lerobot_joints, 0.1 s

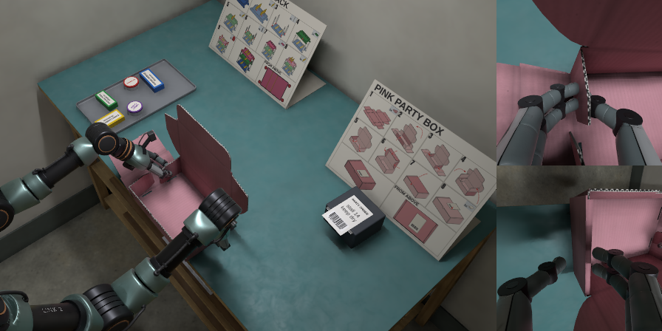R joints 27 -4 83 17 -104 -84, 570 -133 96, 9 34 -94, -2 94 34, 33, tips 0 -26 145, 12 24 147, -12 24 146. L joints 12 -6 89 12 -66 82, 613 139 42, 56 -27 -79, -17 -96 22, 0, tips 0 8 145, 12 -7 146, -12 -7 146. Torso joints 756. Base. Camera 211 -714 1231, 40 48 -79, 77 -64 0
{"right_j1.pos": 27.0, "right_j2.pos": -3.6, "right_j3.pos": 83.5, "right_j4.pos": 17.3, "right_j5.pos": -104.1, "right_j6.pos": -83.8, "right_grip.pos": 26, "right_thumb_x.pos": 0.0, "right_thumb_y.pos": -25.6, "right_thumb_z.pos": 145.1, "right_index_x.pos": 11.5, "right_index_y.pos": 24.5, "right_index_z.pos": 146.7, "right_middle_x.pos": -11.5, "right_middle_y.pos": 24.1, "right_middle_z.pos": 146.4, "left_j1.pos": 11.9, "left_j2.pos": -5.6, "left_j3.pos": 88.7, "left_j4.pos": 11.7, "left_j5.pos": -66.1, "left_j6.pos": 82.2, "left_grip.pos": 0, "left_thumb_x.pos": 0.0, "left_thumb_y.pos": 7.9, "left_thumb_z.pos": 144.7, "left_index_x.pos": 11.5, "left_index_y.pos": -7.2, "left_index_z.pos": 145.7, "left_middle_x.pos": -11.5, "left_middle_y.pos": -6.6, "left_middle_z.pos": 146.3, "t1.pos": 755.5, "forward.pos": 0.0, "left.pos": 0.0, "turn_left.pos": 0.0}

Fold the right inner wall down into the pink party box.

{"right_j1.pos": 26.5, "right_j2.pos": -3.1, "right_j3.pos": 81.7, "right_j4.pos": 17.6, "right_j5.pos": -102.1, "right_j6.pos": -84.6, "right_grip.pos": 26, "right_thumb_x.pos": 0.0, "right_thumb_y.pos": -25.7, "right_thumb_z.pos": 145.0, "right_index_x.pos": 11.5, "right_index_y.pos": 24.8, "right_index_z.pos": 146.6, "right_middle_x.pos": -11.5, "right_middle_y.pos": 24.4, "right_middle_z.pos": 146.3, "left_j1.pos": 12.0, "left_j2.pos": -5.5, "left_j3.pos": 88.1, "left_j4.pos": 12.0, "left_j5.pos": -66.0, "left_j6.pos": 82.2, "left_grip.pos": 0, "left_thumb_x.pos": 0.0, "left_thumb_y.pos": -19.0, "left_thumb_z.pos": 127.8, "left_index_x.pos": 11.5, "left_index_y.pos": 12.0, "left_index_z.pos": 136.1, "left_middle_x.pos": -11.5, "left_middle_y.pos": 12.7, "left_middle_z.pos": 137.3, "t1.pos": 755.4, "forward.pos": 0.1, "left.pos": 0.1, "turn_left.pos": 0.0}
